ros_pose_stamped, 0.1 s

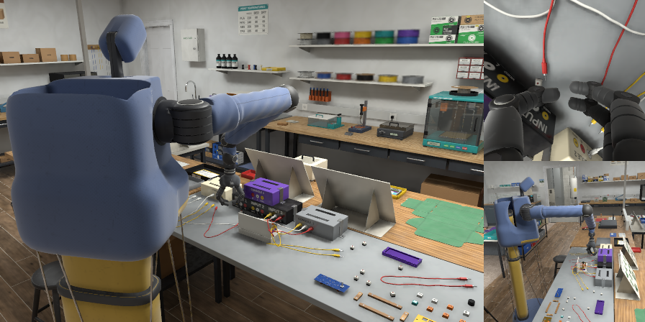R 766 -193 58, 1 1 -100, -29 96 1, 14, tips 0 -19 159, 15 17 160, -15 18 160. Base. Camera -1071 -642 890, 93 19 -30, 20 -98 -1
pose: {position: {x: 0.7659, y: -0.1925, z: 0.0581}, orientation: {x: -0.146, y: 0.989, z: 0.004, w: 0.003}}
gripper: {position: 0.0139}
thumb: {thumb_x: 0.0000, thumb_y: -0.0188, thumb_z: 0.1588}
index: {index_x: 0.0152, index_y: 0.0174, index_z: 0.1598}
middle: {middle_x: -0.0152, middle_y: 0.0179, middle_z: 0.1599}
base: {forward: 0.0000, left: 0.0000, turn_left: 0.000}

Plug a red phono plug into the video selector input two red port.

pose: {position: {x: 0.7618, y: -0.2003, z: 0.0527}, orientation: {x: -0.145, y: 0.989, z: 0.004, w: 0.003}}
gripper: {position: 0.0138}
thumb: {thumb_x: 0.0000, thumb_y: -0.0193, thumb_z: 0.1591}
index: {index_x: 0.0152, index_y: 0.0181, index_z: 0.1599}
middle: {middle_x: -0.0152, middle_y: 0.0187, middle_z: 0.1598}
base: {forward: 0.0000, left: -0.0001, turn_left: -0.001}
